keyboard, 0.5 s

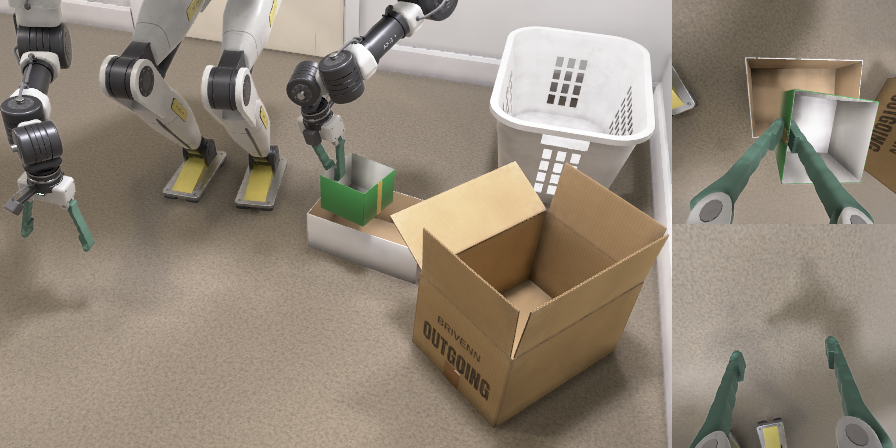R -599 983 1091, -12 99 2, -97 -12 19, 124. L 3 957 1287, 25 97 4, 77 -18 -61, 1. Camera 1176, 0 66 76, 100 0 0

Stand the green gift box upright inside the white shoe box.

R> d1 L> a8 f76 w43 i3 q9 x1
